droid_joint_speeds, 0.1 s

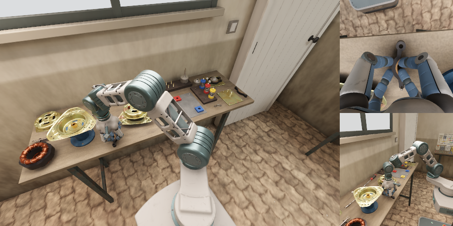R joints 33 -71 35 89 2 57 1, 547 164 872, 0 -3 -100, 82 57 -2, 21, tips 0 -22 156, 19 0 155, 0 19 155, -22 0 156. Torso joints 558. Base. Camera 10 124 1531, 60 -34 -73, -49 -87 0

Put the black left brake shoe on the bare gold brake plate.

[-0.01, 0.02, -0.09, -0.02, 0.01, 0.10, -0.02, 0.96, 0.000, 0.000, 0.000, 0.000, 0.000, 0.000, -0.010, 0.012, 0.005, 0.000, 0.000, 0.000, 0.000, 0.000, 0.000, 0.00]
